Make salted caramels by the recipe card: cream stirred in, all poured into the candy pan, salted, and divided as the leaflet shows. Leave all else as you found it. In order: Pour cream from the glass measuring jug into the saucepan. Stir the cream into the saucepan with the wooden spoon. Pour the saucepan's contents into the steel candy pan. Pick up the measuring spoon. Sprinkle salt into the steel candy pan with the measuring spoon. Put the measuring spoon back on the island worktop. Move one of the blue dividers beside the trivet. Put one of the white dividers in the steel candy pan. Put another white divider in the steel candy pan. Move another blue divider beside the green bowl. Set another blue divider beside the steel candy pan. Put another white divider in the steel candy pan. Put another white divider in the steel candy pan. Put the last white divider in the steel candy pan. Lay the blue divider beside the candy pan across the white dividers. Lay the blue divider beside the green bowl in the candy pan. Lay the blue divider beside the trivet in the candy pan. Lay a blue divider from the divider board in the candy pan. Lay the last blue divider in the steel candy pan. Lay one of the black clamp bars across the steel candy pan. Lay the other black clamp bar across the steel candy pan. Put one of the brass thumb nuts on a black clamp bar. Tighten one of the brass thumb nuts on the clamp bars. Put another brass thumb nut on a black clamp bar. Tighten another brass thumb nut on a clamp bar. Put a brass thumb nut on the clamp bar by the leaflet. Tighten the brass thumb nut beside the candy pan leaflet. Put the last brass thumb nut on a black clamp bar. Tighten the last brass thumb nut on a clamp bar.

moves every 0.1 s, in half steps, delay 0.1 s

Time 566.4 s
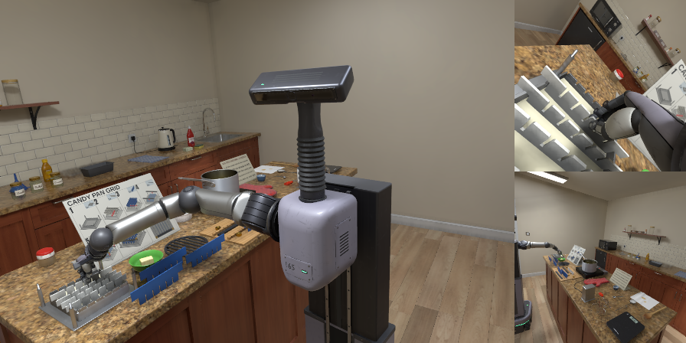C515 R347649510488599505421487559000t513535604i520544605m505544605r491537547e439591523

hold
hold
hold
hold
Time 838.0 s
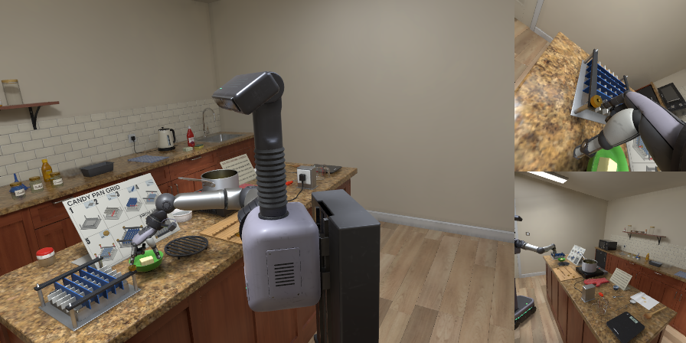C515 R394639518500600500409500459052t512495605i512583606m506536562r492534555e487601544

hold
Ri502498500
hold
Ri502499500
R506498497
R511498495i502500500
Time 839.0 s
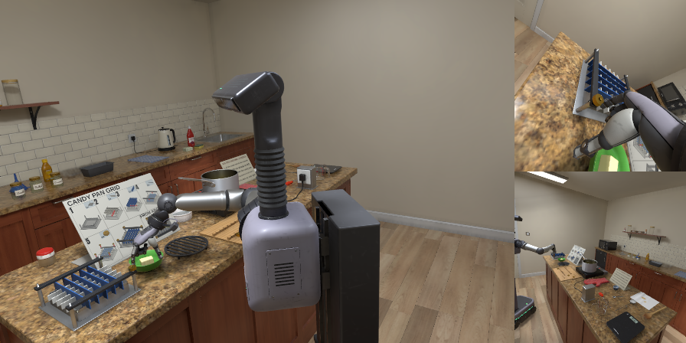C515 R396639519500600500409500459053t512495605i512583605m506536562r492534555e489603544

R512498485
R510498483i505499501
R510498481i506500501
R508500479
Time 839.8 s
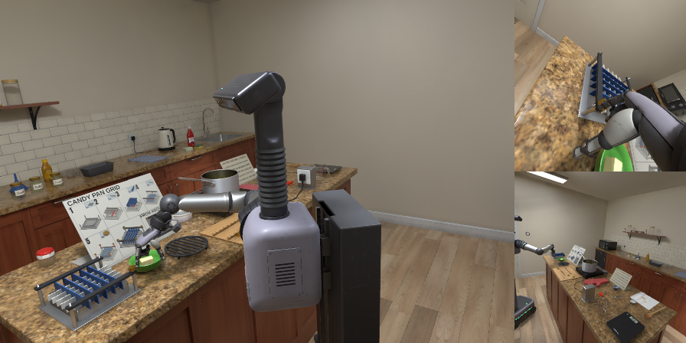C515 R398639515500600500409500459050t512495605i515578607m506536562r492534555e490604544

R496498485i502510497
R494498485i499511497
R493498487
R493500491i497505498
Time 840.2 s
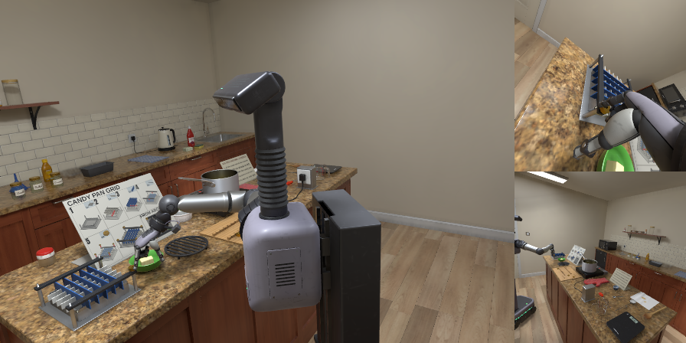C515 R398639513500600500409500459053t512495605i517584606m506536562r492534555e489603544

R493500493i497502499
R493498493i498501499
R490498495i498501499
R490500497i497501498
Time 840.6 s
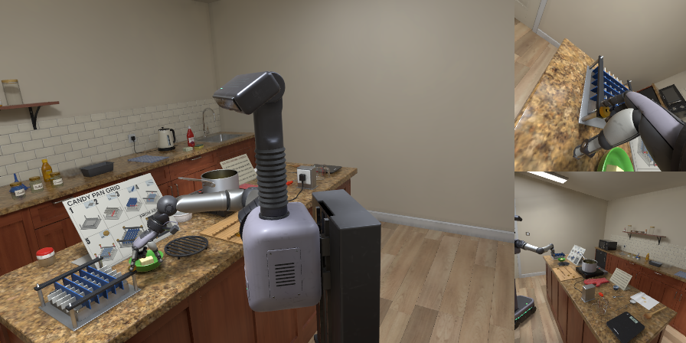C515 R397639512500600500409500458054t512495605i515586605m506536562r492534555e488602544

R490500499i497502498
R490500501i497503497
R488500503i497504497
R487500505i497504496
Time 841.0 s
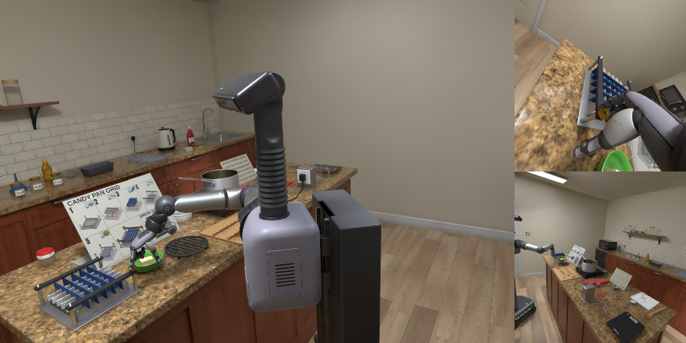C515 R396639511500600500409500458053t512495605i514584606m506536562r492534555e487600544

R491500507
R493498507i498501500
R493498507i499499501
R493498505i500497503
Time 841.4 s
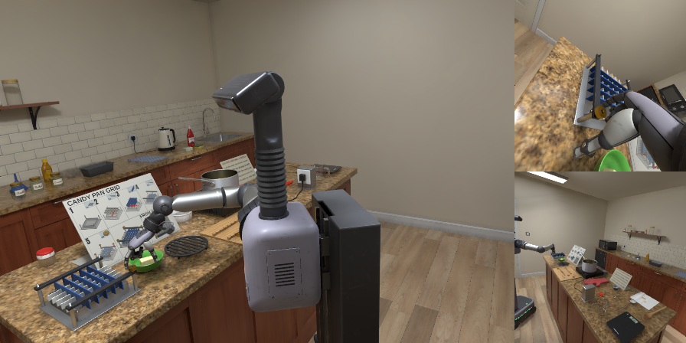C515 R394639513500600500409500458055t512495605i511588602m506536562r492534555e485598544

R495500508i501496503
R497500508i502496502
R499500510i502496501
R501498510i501496501
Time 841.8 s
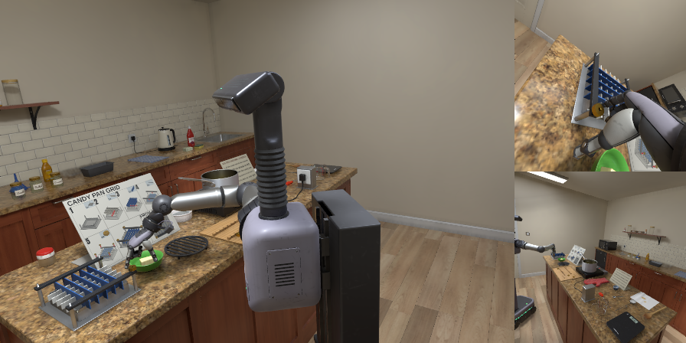C515 R392639514500600500409500458054t512495605i512587604m506536562r492534555e485597544

R501498510i500495501
R503498510
R505500509i499494502
R507500509
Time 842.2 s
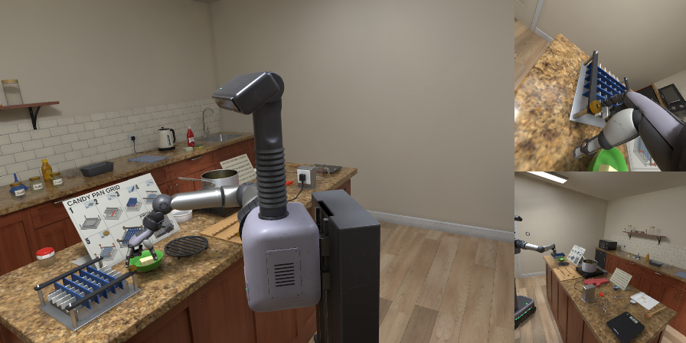C515 R392639516500600500409500458054t512495605i514586605m506536562r492534555e485598544

R509500507i499493502
R510500505
R510498501i500495501
R510498499i501496500
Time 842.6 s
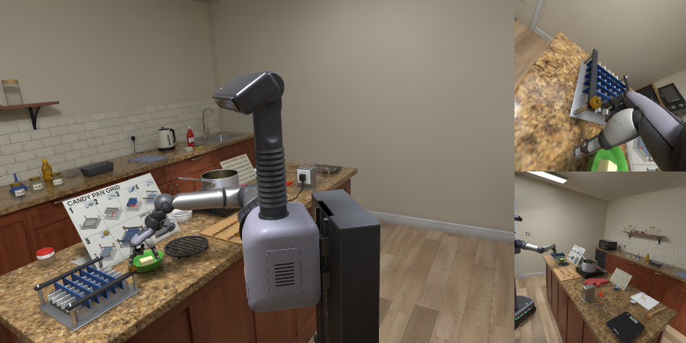C515 R393639518500600500409500459052t512495605i512582606m506536562r492534555e486599544

R510498499i501497500
R510498497e510516499
R513498495i502499500e508522497
R513498493e506520497
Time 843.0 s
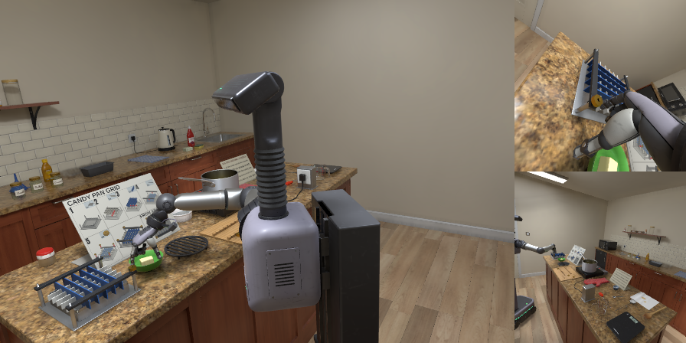C515 R395639519500600500409500459052t512495605i511581605m506536562r492534555e488601544

R509498491i502501500e506512499
R509498489i502501501
R510498485i503502501
R510498483i505501501
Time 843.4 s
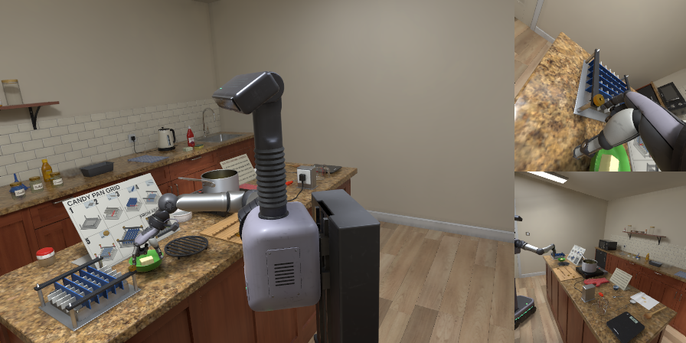C515 R396639518500600500409500459052t512495605i510581605m506536562r492534555e489604544

R508498481i506502500
R508498479
R504498480i506506499
R500498484i503508498
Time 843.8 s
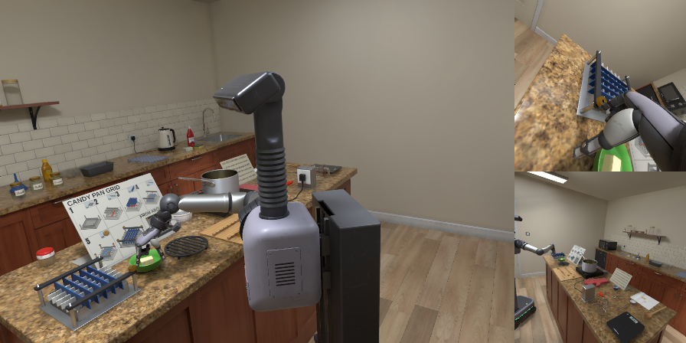C515 R398639516500600500409500459050t512495605i513577607m506536562r492534555e490605543

R499498488i502510497
R497500488i502511496
R497500488i501511496
R495498487i500511495
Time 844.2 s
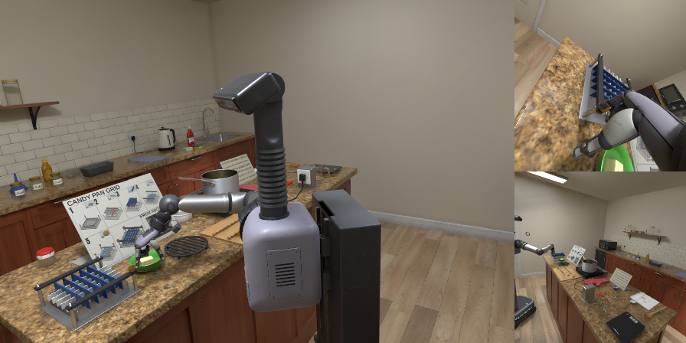C515 R398639514500600500409500458050t512495605i517579607m506536562r492534555e490605543

R493498489
R495498491i499505496
R497500494i496501499
Ri496496502
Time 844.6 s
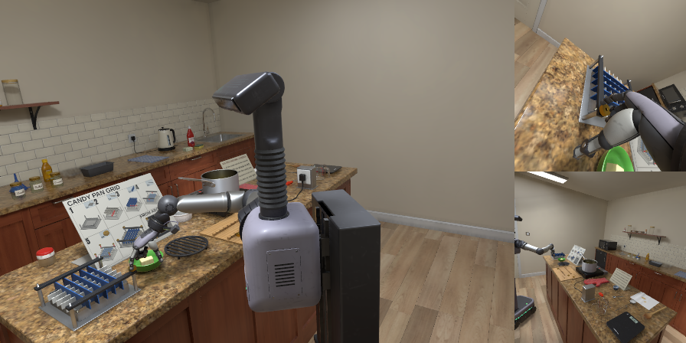C515 R397639512500600500409500458055t512495605i517589603m506536562r492534555e489604544

Ri497494503
Ri498494503
R500500500i498494502
Ri499494502
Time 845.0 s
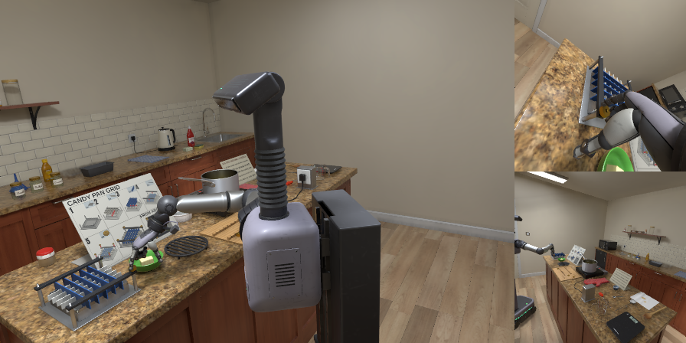C515 R397639512500600500409500458055t512495605i513588604m506536562r492534555e488603544

R498500500i499493502
R496502498
R494502497
R492502499i498494501
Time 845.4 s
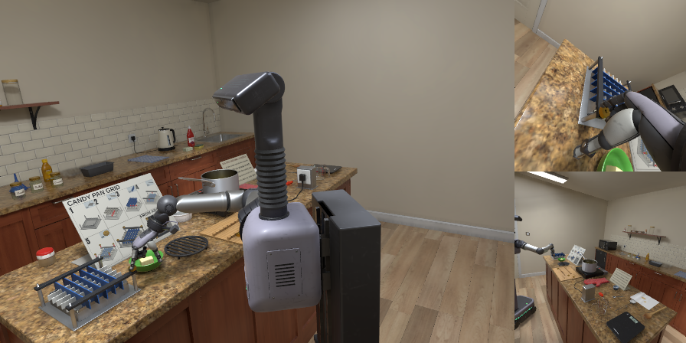C515 R397639512499600500409499458053t512495605i513585605m506536562r492534555e488603544

R492502499
R490502501
R490502503i498497500
R489502507i498498500
